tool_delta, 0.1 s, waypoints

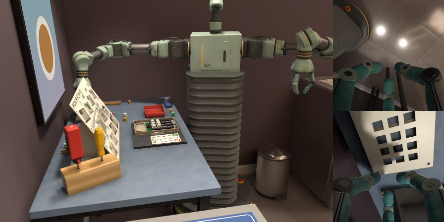R -469 495 1453, -7 99 -12, 85 -1 -53, 31, tips 0 -23 146, 20 12 147, -20 12 147. L 600 397 1264, 0 100 0, 95 0 -31, 25, tips 0 20 147, 18 -10 147, -18 -10 147. Base. Camera 1446, -1 35 94, 100 4 0

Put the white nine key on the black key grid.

R415512525501497501499t500500500i500500500m500500500 L500500500499500501499t500500500i500500500m501500500 B500500500
